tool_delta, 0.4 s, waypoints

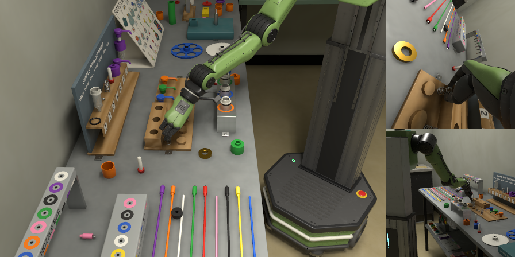R -104 806 991, -47 87 18, -36 0 -93, 8, tips 15 30 125, 15 64 126, 6 43 74, -10 40 66. Base. Camera 857, -2 62 78, 100 3 0

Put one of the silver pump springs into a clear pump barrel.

R500500500500500500492t501509497i502490497m500500497r500500497 B500500500
